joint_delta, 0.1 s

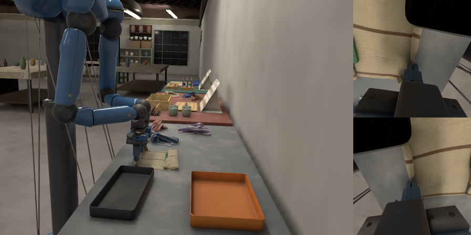R joints -31 -18 110 2 -94 -58, 276 -89 829, -5 0 -100, 100 0 -5, 2. L joints -40 -14 107 2 -95 -50, 276 43 828, -5 0 -100, -100 0 5, 2. Torso joints 768. Base. Camera 523 -1439 1342, -4 97 -22, 100 5 4

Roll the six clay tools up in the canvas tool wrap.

R502505481505505498503 L504505480507507496503 B500500500
